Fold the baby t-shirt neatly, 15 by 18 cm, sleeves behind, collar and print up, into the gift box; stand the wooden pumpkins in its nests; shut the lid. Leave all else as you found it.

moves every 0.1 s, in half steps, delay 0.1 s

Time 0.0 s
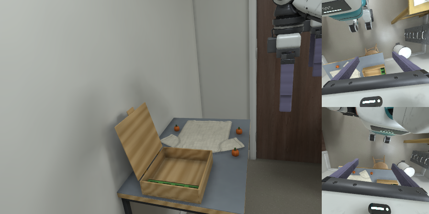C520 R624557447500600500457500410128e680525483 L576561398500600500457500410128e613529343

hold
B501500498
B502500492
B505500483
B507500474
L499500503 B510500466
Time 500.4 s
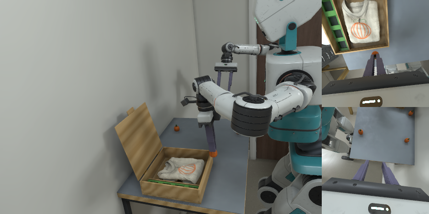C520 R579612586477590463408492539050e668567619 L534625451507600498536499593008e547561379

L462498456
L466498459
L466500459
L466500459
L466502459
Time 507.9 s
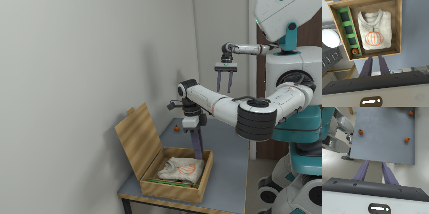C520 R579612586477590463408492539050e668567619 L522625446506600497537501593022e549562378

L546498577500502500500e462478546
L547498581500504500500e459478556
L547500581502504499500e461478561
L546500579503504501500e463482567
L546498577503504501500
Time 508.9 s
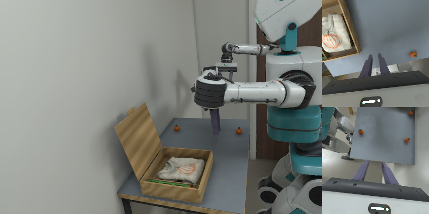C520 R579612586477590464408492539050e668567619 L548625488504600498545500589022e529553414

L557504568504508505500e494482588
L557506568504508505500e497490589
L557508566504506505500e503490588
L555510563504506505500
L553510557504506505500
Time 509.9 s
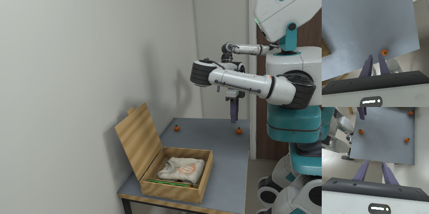C520 R579612586477590463408492539050e668567619 L576629519496600502555501584022e532548459

L524518523
L520520520
L518522519
L516524515
L513524512
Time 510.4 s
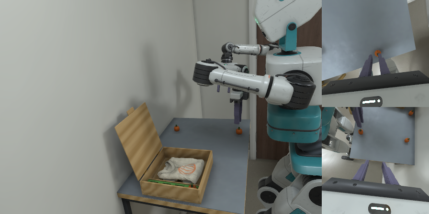C520 R579612586477590463408492539050e668567619 L582635525495600502555501584022e535551468

L509524507
L505514502
L503504501
hold
hold
L500510500
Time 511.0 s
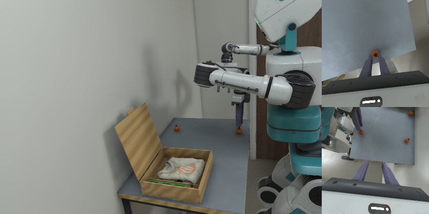C520 R579612586477590463408492539050e668567619 L584639526495600503555500584022e537553471

L499518498
L499520498
L499518498
L498514501
L498510501500500500497
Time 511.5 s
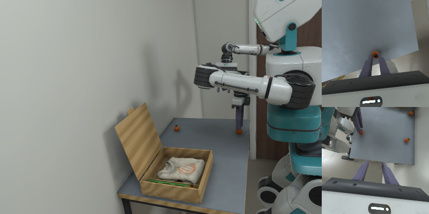C520 R579612586477590463408492539050e668567619 L583643526495600503555500584022e536555472

L500508500
hold
L500502500
L500500500502500499494
hold
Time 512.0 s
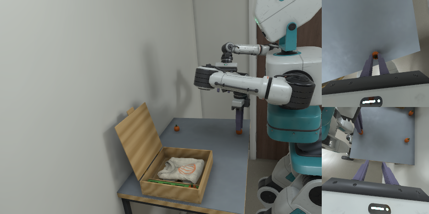C520 R579612586477590463408492539050e668567619 L583645526495600503555500584019e536556472

L500500500
hold
L500500500498500501495
hold
hold
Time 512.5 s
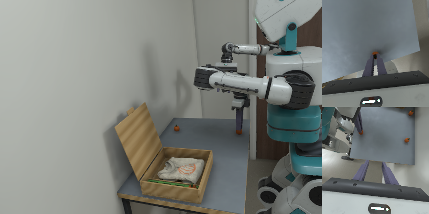C520 R579612586477590463408492539050e668567619 L583645526496600503555500584011e536557472

hold
L500500500502500499497
hold
hold
hold
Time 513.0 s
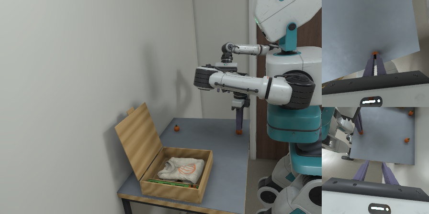C520 R579612586477590463408492539050e668567619 L583645526496600503555499584009e536557472

L500500500498500501497
hold
hold
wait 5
L500496500
L500494500
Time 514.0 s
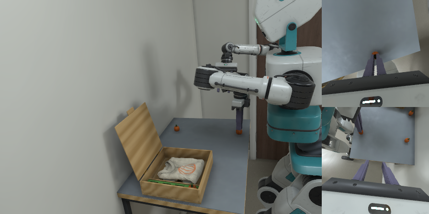C520 R579612586477590463408492539050e668567619 L583645526496600503555500584009e536557472

L497490499
L497488499
L500488500
L500486500
L495484498
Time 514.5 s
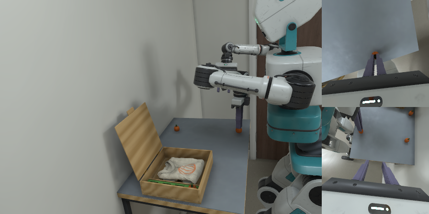C520 R579612586477590463408492539050e668567619 L583642526496600503555500584009e536555471

L491482493
L485478488
L477474485
L473472480
L469472475
